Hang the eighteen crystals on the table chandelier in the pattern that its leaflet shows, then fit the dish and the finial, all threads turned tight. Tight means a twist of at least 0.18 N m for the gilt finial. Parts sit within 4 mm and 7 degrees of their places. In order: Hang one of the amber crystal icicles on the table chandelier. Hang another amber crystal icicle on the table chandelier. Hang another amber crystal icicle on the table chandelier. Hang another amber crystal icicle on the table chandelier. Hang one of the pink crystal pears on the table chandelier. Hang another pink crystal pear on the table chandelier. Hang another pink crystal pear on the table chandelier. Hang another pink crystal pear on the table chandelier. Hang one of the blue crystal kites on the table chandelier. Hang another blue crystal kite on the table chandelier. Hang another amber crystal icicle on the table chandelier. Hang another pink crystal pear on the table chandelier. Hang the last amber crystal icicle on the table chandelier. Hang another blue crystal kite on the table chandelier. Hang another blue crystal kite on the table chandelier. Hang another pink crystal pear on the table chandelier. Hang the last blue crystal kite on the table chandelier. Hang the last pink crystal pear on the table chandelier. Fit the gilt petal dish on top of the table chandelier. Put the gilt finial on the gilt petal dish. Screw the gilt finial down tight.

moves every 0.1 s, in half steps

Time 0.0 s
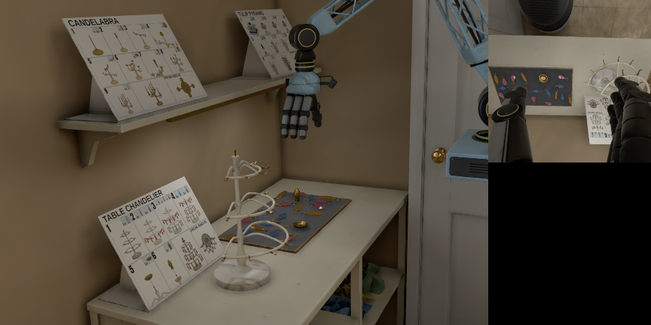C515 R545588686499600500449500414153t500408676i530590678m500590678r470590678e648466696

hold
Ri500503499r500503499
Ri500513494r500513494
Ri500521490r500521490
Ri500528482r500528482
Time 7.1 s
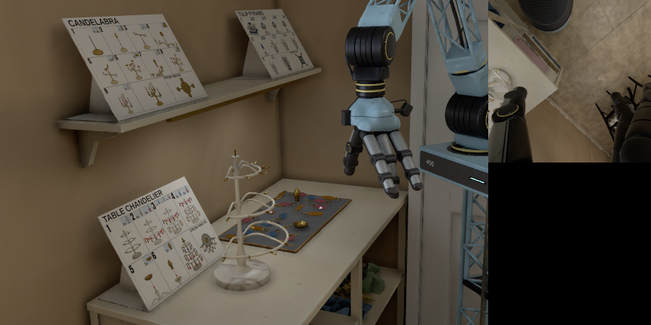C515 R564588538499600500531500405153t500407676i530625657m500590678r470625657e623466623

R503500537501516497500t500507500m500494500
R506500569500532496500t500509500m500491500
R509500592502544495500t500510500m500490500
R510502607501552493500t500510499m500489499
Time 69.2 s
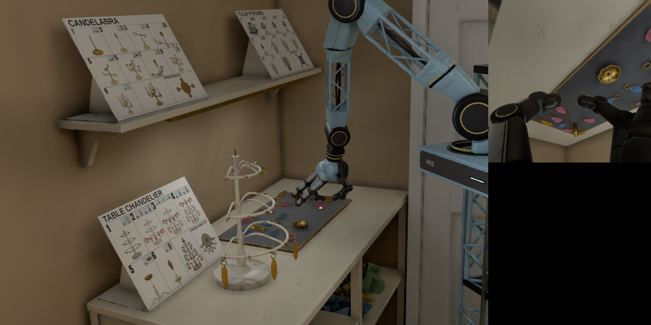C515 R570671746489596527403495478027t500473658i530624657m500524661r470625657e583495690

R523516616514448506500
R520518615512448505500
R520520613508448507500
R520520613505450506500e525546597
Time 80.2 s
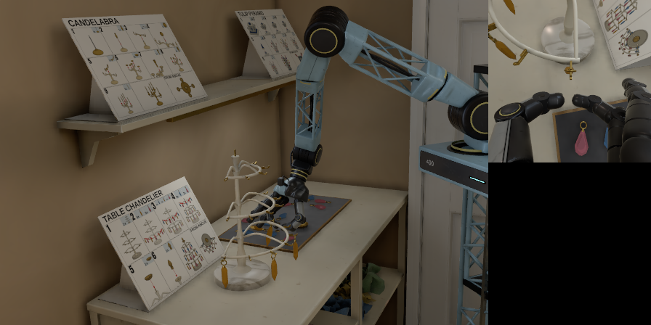C515 R520673683459581458425496566013t500479658i530602673m500515661r470602673e560515658

Rt500493500i500516489m500509499r500516490
Rt500495500i500515489r500516489
Rt500498500i500512491r500512491
Rt500501500i500508494r500507494
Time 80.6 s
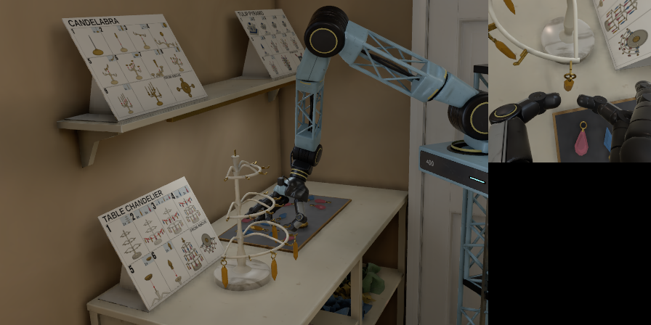C515 R520673683459581458425496566027t500473658i530619661m500523660r470620661e560515658

Rt500501500i500505496r500504496
Rr500502498
hold
Ri500502498
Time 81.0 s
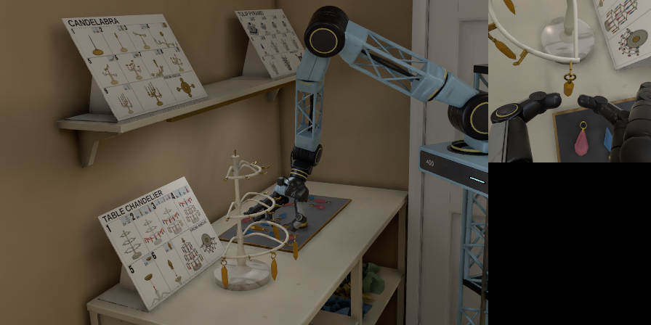C515 R520673683459581458425496566027t500474658i530623659m500524660r470624657e560515658

hold
hold
hold
hold
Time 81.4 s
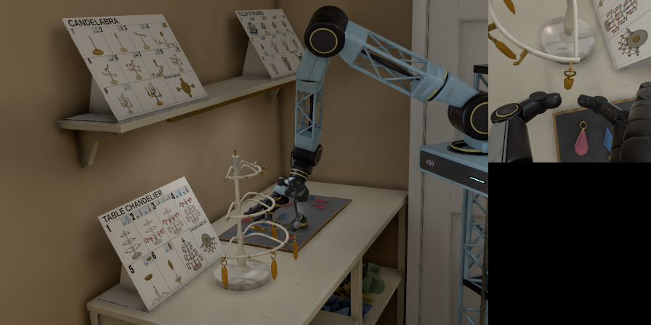C515 R520673683459581458425496566026t500474658i530623659m500524660r470624657e560515658

hold
hold
hold
hold
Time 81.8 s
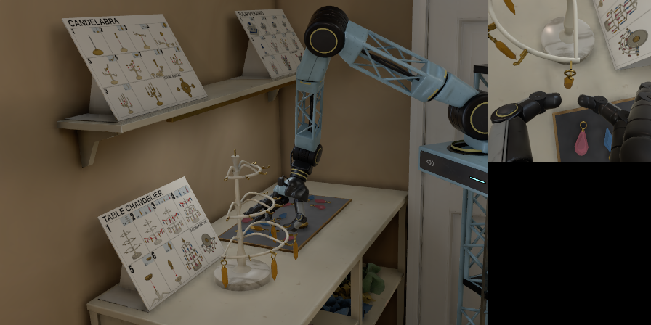C515 R520673683459581458425496566026t500474658i530623659m500524660r470624657e560515658

hold
hold
hold
hold
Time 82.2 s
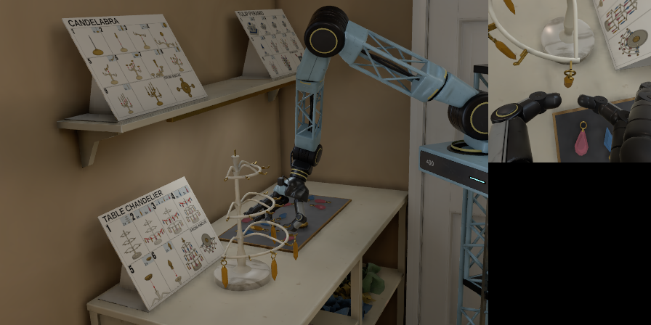C515 R520673683459581458425496566026t500474658i530623659m500524660r470624657e560515658

hold
hold
hold
hold
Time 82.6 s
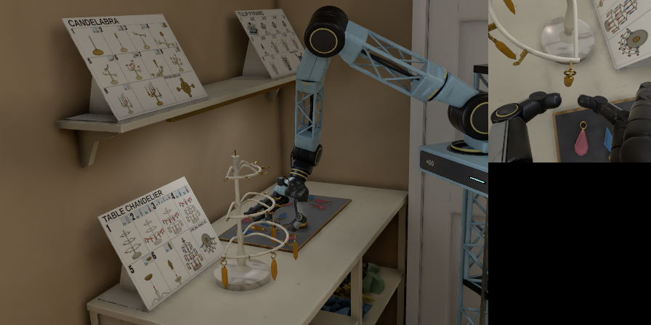C515 R520673683459581458425496566026t500474658i530623659m500524660r470624657e560515658

hold
hold
hold
hold
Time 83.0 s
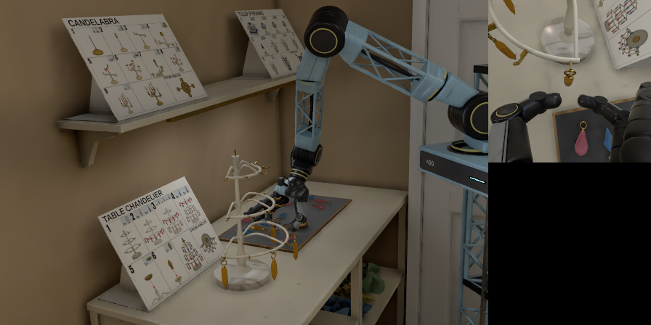C515 R520673683459581458425496566026t500474658i530623659m500524660r470624657e560515658

hold
hold
hold
R495514498495500503500t500502500i500502498m500497500
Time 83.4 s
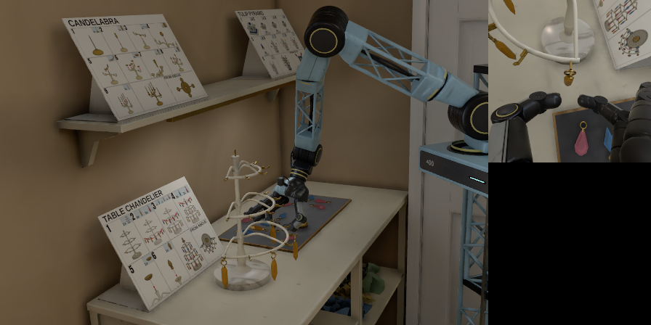C515 R520673683459581458425496566026t500474658i530623659m500524660r470624657e560515658

R489526496490502503500t500505500m500495500
R490524498m500495500
Rt500504500m500495500
Rt500503500m500495500
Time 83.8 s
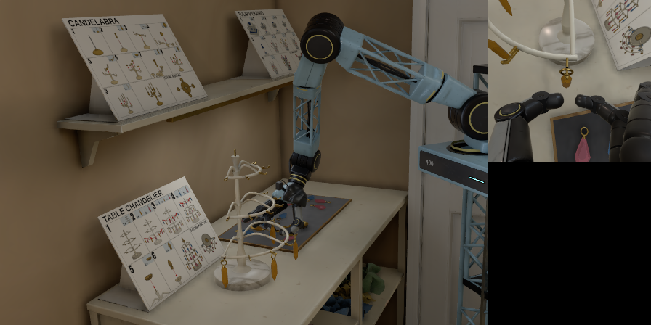C515 R519677683458579455425498566017t500478658i530622659m500519660r470624657e557520661

Rt500503500m500495500
R496500496t500503500m500495500
R492500488t500504500m500495500
R489498483t500504500m500495500
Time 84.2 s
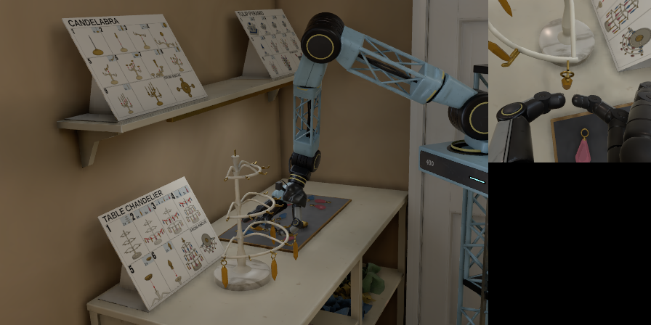C515 R518677682458579455425498567009t500481658i530622659m500513660r470624657e557519660

R488500486t500504500m500495500
R489500488t500505500m500495500
R490500489t500505500
R489500488t500505499
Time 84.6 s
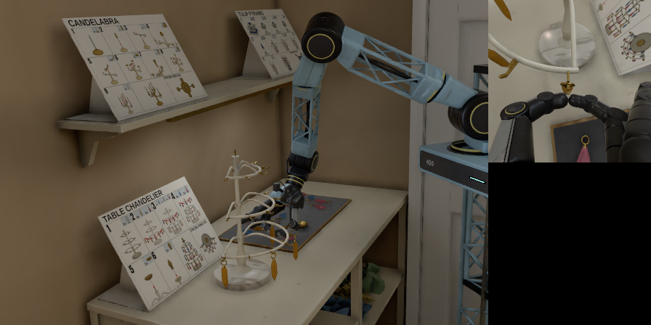C515 R516677679458579455425498567000t500486659i530622659m500508660r470624657e557519658

R492500488t500505499
R495500491t500501498i500502498m500497498r500499501
Rt500501498i500499501m500496497r500494505
R505500504t500501498i500497502r500493506
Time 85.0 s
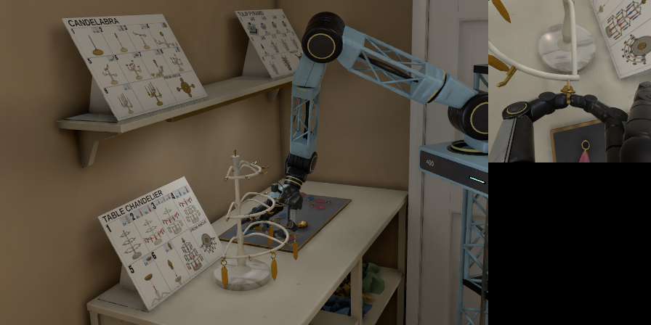C515 R514677677458579455425498567000t500487658i530622660m500508660r470623658e557519657

R507500510i500497503m500496498r500492506
R509500513i500497502r500493505
R511500512i500495504r500494504
R510500511r500495503
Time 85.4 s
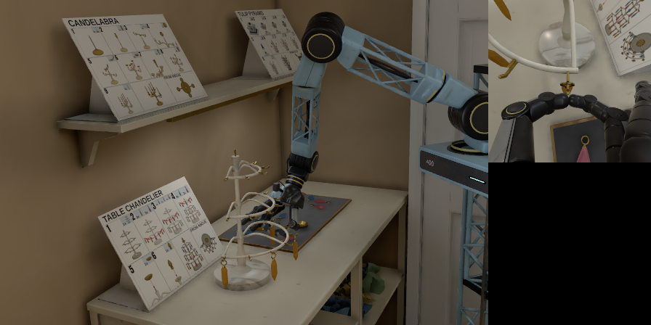C515 R516677680458579455425498567000t500487658i530617663m500507660r470614665e557519659

R510500511i500495503m500497499
R511500512t500501499i500497502r500498502
R512500514i500498501
R508498512i500498501
